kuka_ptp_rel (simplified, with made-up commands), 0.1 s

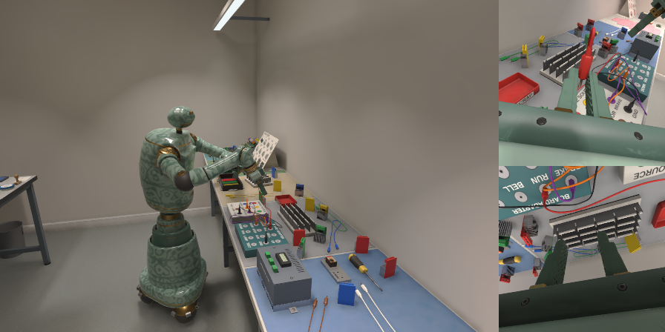R joints 86 62 -55 90 110 -102 42, 606 -396 215, 44 12 -89, -24 97 1, 40. L joints 73 23 -76 122 21 -63 -103, 518 -86 221, 70 -69 -18, -71 -70 -5, 11. Torso joints 253. Base. Camera 597 -1725 730, -4 96 -28, 100 4 -1

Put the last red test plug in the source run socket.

R: PTP_REL {A1 1.35, A2 -1.20, A3 -0.67, A4 1.81, A5 5.13, A6 -2.93, A7 0.43}
L: GRIP(0.4)
